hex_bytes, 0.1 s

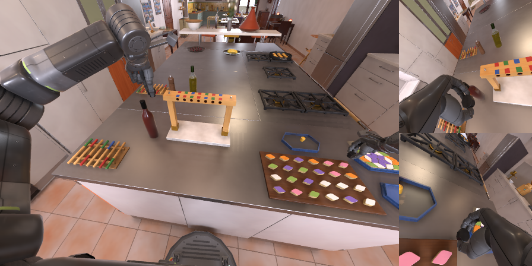R 757 538 390, 0 100 0, 55 0 83, 27, tips 15 26 124, 24 67 126, 7 68 125, -10 43 56, -22 42 51. L -186 245 472, 1 100 1, 44 0 -90, 27, tips 15 -26 124, 24 -68 126, 6 -67 126, -10 -43 56, -22 -41 51. Base. Head 4 45. Camera 605, 0 71 71, 100 0 0

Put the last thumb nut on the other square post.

802805802800800800E0B8008008008008008008008008008008008008008008008E16E3802808803802E068007F3800800800800800800800800800800800800800800800800800800
